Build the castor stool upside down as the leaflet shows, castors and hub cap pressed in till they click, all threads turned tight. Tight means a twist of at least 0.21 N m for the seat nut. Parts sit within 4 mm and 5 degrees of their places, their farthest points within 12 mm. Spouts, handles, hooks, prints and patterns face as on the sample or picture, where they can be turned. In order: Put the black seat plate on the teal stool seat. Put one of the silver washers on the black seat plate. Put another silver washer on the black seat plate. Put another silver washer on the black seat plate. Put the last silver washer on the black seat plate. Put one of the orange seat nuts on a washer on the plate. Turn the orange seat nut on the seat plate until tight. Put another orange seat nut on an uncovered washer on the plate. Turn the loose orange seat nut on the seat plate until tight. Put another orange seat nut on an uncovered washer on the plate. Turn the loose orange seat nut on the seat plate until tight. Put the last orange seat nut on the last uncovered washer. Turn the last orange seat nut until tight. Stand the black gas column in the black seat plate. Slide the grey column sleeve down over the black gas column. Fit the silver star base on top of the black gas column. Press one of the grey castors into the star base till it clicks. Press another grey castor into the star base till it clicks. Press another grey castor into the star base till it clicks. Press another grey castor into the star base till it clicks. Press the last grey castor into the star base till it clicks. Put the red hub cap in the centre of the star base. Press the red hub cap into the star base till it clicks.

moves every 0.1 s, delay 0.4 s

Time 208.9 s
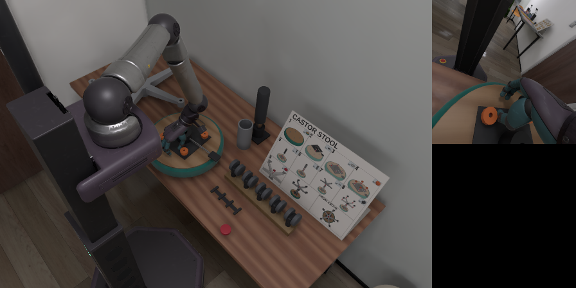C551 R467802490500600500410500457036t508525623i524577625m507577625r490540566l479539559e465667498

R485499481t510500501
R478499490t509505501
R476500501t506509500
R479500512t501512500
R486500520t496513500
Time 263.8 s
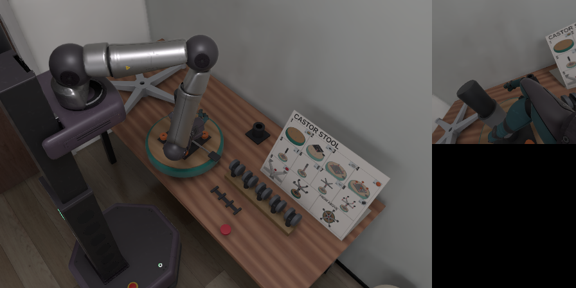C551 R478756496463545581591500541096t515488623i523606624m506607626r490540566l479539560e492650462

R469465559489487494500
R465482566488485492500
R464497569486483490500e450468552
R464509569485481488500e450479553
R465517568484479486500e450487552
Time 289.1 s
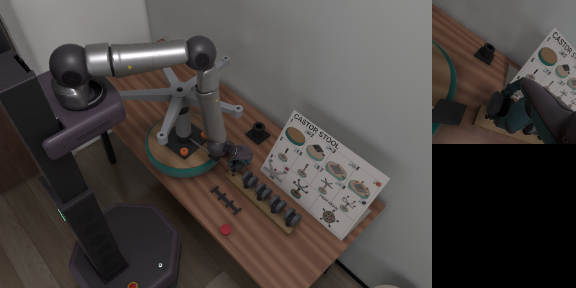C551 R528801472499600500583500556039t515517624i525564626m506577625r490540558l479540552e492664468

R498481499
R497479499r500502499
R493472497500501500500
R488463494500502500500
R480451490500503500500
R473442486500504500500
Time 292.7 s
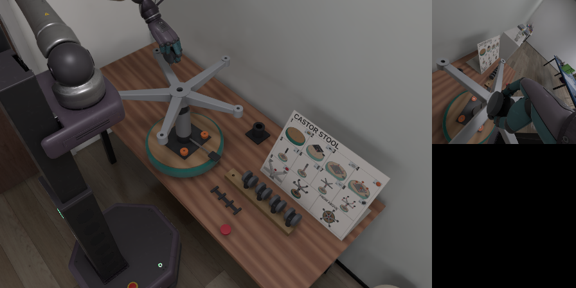C551 R461710532502600501569499427039t515517624i525564626m506577625r490543556l478542551e358643519

R480504538501502501500e509508507
R487514524
R493519512501501501500
R497519504
R499512500
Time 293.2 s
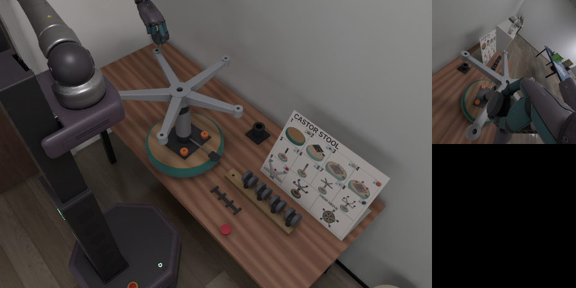C551 R448710558502600500561498420039t515517624i525564626m506577625r490543556l478542551e361647523

R500506498
hold
hold
hold
hold
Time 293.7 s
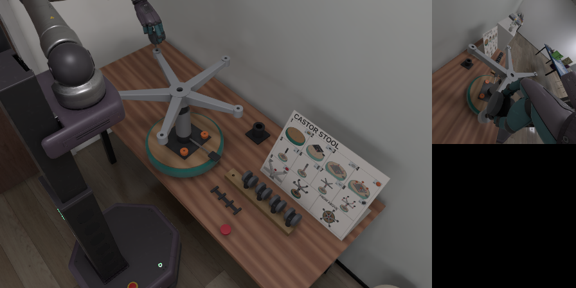C551 R445717563502600500560499420039t515517624i525564626m506577625r490543556l478542551e362651524

hold
hold
R501499498t504537488i496480492m500483495
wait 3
R500504497501501500500
R500509496
R501512496501501500500
R500511497
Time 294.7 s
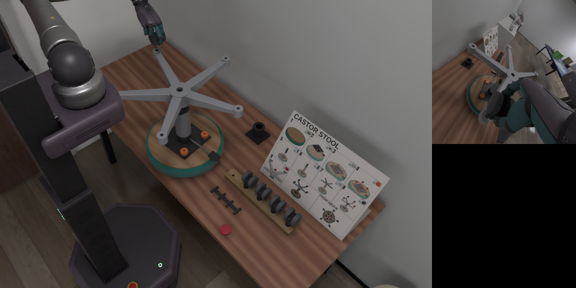C551 R446717563501600500560500420039t515517624i523564626m507577625r490543556l478542551e362651524

R500510498
R500508498
R500505498
R500502498
hold
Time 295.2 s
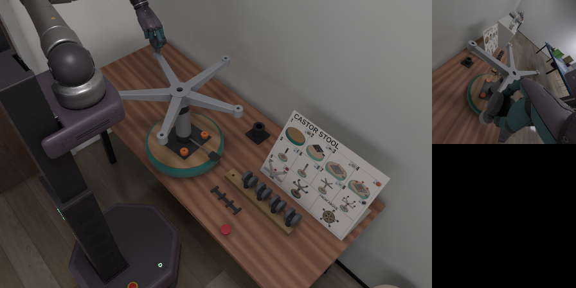C551 R446722562501600501559500419039t515517624i523564626m507577625r490543556l478542551e362652524

hold
hold
R500503499
R500508500500499500500
R498511502498499499500
R497512505497499498500e501518502
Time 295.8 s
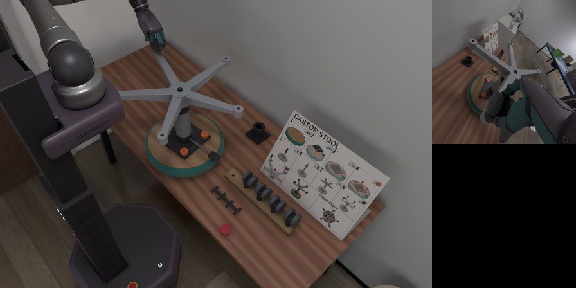C551 R446724562501600501559500419039t515517624i523564626m507577625r490543556l478542551e362653524

R496514506496500498500e503520503
R496515507495500498500e505518505
R497516505496500498500
R498516503497500499500
R498518501
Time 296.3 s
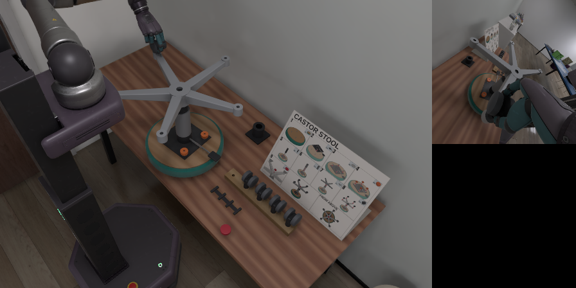C551 R445728564503600498560497420039t515517624i523564625m507577625r490543556l478542551e363658525

R499520500t503537489i498481493m499483495
hold
R498516500
hold
hold
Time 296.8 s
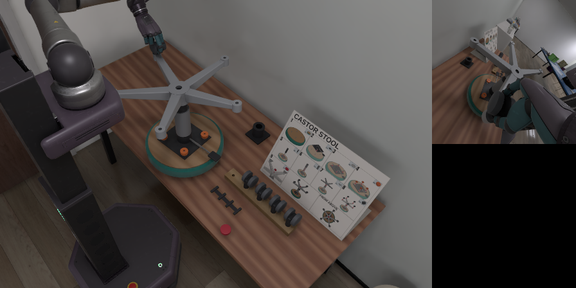C551 R445731565506600495559492420038t514518624i524565625m507576625r490543556l478542551e365661526

R500508497501500501500
R501502494502500502500
R503496491504500503500
R504490489504500503500
R504485489504500502500
R504481490503500501500i497482494m499485496
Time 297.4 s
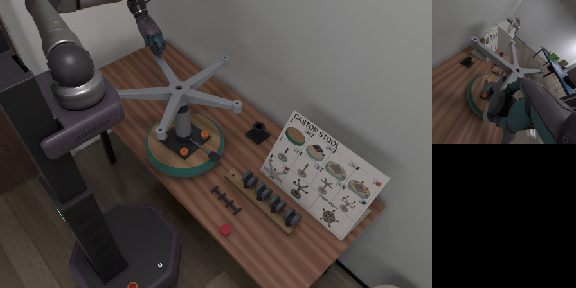C551 R445731565505600497559494420038t514518624i524565625m507576624r490543556l478542551e364660526

R502482494e497492498
R501485496
hold
Rt504535489m499482493
hold
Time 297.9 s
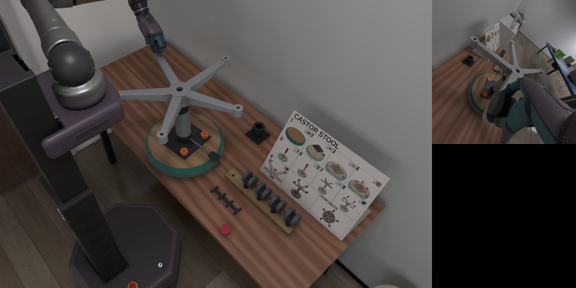C551 R446726562502600502559500420038t514518624i524565626m507577626r490543556l478542551e362655524

hold
R495500498499498500500
R492503496499495500500
R490505493499494500500
R491506493500494500500
R494504494
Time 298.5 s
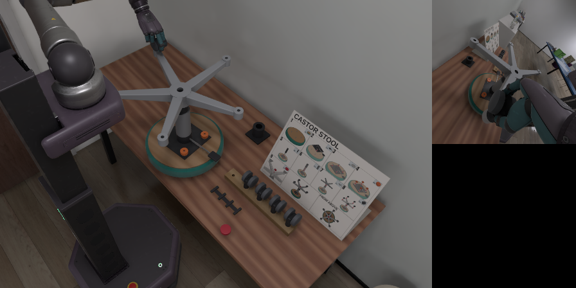C551 R446725562501600502560501420038t514518624i524566626m507577626r490543556l478542551e361654524

hold
R499500497499499500500
hold
hold
Rt502527493i498485495m499487496
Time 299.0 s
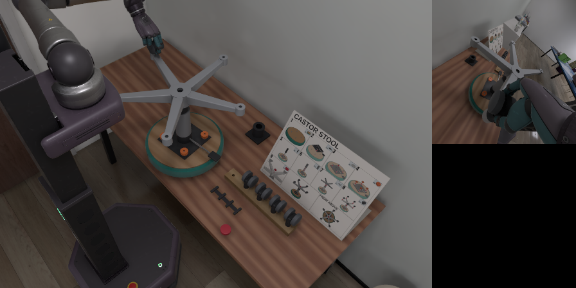C551 R443727560501600502565501424038t515518624i524565626m507577625r490543556l478542551e357654521

Rt500510499i499495499m500495499
Rt500499500i500501500m500501500
Rt500497500i500504500m500503500
Rt500496500i500506500m500505500
Rt500488499i501524499m500517499r500498504l501498502
Rt501488500i500520500m500512500r500499504l501497503
Rt500494500i499513499m500504500r500498507l500499504
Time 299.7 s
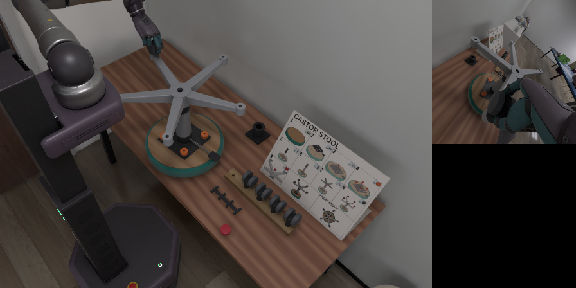C551 R443727560501600501566500424044t515514624i524567626m507579626r490543556l478542551e357654521

Rt500501500m500496500l500499503
Rr500500504
Rr500500502l500500502
Rr500500502l500500502
hold
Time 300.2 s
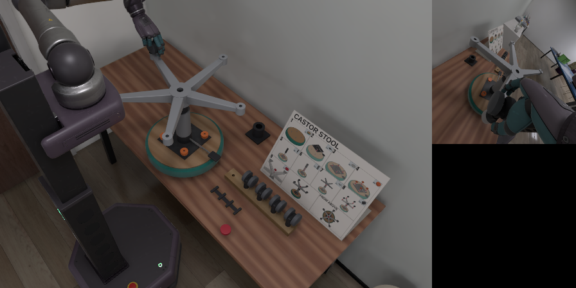C551 R443727560501600501566500424068t515504624i524587625m507588625r490540563l478540555e357654521

Rr500500502l500500502
Rr500500501
R500495499l501500502
R500487499
R500477499
R499469498e498487497
R504464494
R512464485
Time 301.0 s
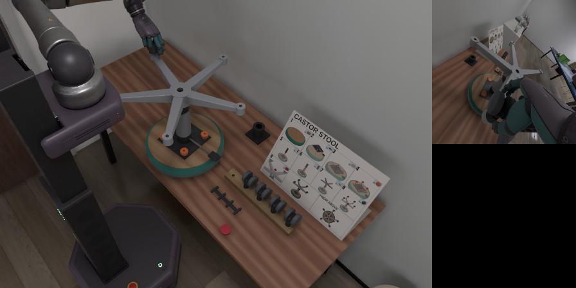C551 R443726560501600501566500424066t515506624i524587625m507587625r490541566l479539559e357654521

R524468472500499500500
R536474459501498500500e504483499
R545481449500496500500
R550486443500495500500
R552490440500493499500
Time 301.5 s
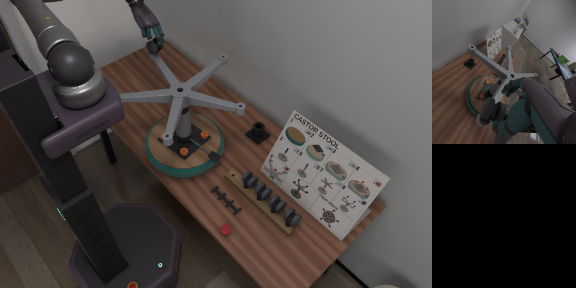C551 R446712556501600501566500425066t515506624i524587625m507587625r490540566l479539560e357646520

R553493439500490499500e522481507
R554496439500487499500e527479508
R554498439499484499500
R554499439499482499500
R554500439500479500500
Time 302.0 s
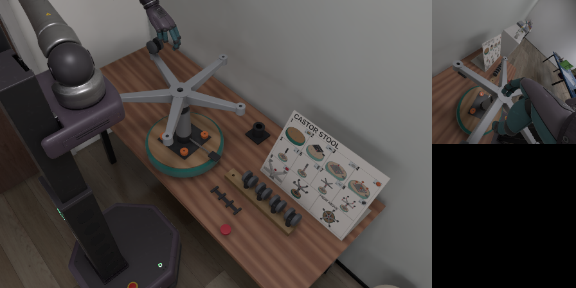C551 R468706534500600502572501431066t515506624i524587625m507587625r490540566l479539560e363637521

R553502440500476500500
R552505441500474499500
R546507447500476499500e591429458
R537507457500480498500i500499500e581442451
R528507468500484498500e569455448
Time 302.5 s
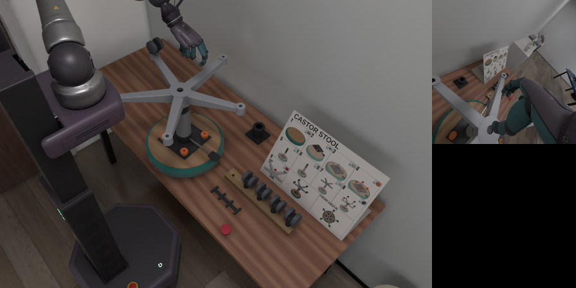C551 R491706509499600502588502453066t515506624i524587625m507587625r490540566l479539560e385619523

R522507475500487499500e562462444
R520507477500488499500
R520508477500488499500
R520509478500488499500
R520510478500488499500
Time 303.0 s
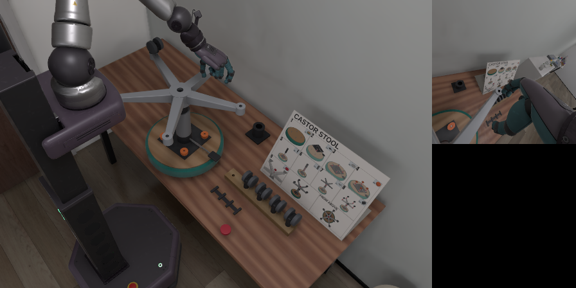C551 R506709493499600501598501479065t515506624i524586625m507587625r490540566l479539560e420594504

R519512479500488499500
R518513480501488500500e541502447
R518515479501488500500e538507450
R521522475501486500500e543515446
R525530471501483499500e548523439
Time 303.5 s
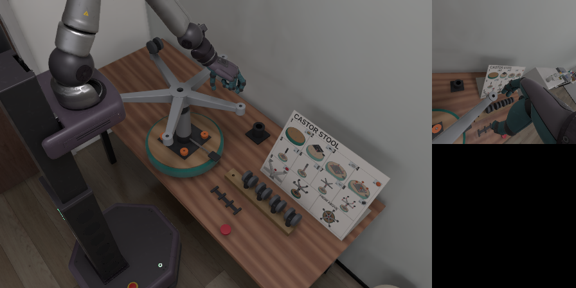C551 R516714483500600500600500499065t515506624i524586625m507587625r490540566l479539560e443587478

R527540468501481500500
R528551467500479500500
R527561467500479500500
R525568470500481499500
R521572474501484499500
